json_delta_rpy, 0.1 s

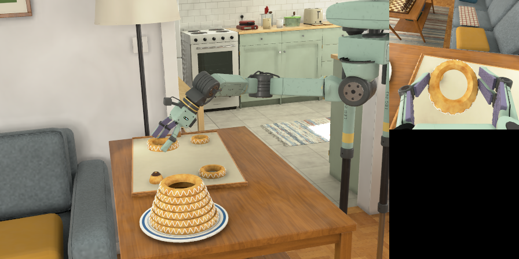R 896 -237 126, 62 -24 -75, -27 -96 8, 99. Base. Camera 1523 1100 614, -47 -83 -29, -86 51 -5

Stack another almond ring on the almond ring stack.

{"arm": {"position": {"x": 6.8, "y": 22.0, "z": 6.2}, "rotation": {"roll": 0.0, "pitch": 0.1, "yaw": 1.9}, "grip": 0.80}}
